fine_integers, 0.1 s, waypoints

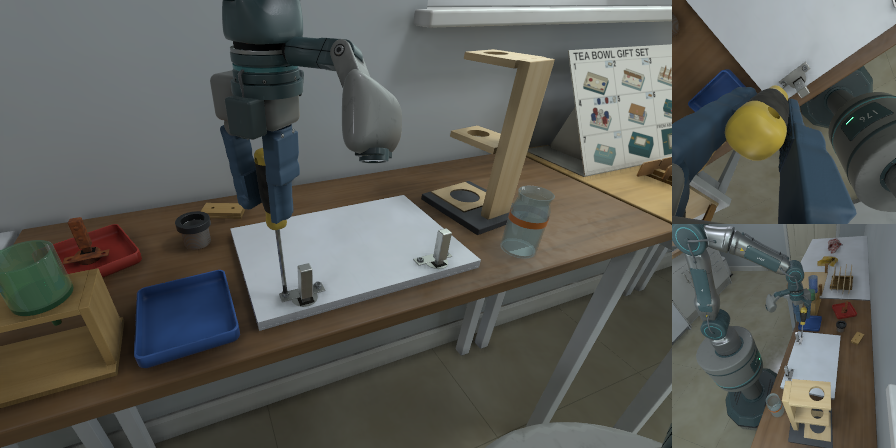R 452 76 160, 0 0 -100, -88 -47 0, 30. Base. Camera 88 210 378, 73 -43 -53, -50 -86 1
45182,7560,15981,-26951,16112,-22,2959,0,0,0

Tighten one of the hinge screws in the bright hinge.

45140,7593,15432,-22015,22412,-19,2036,10,-15,0
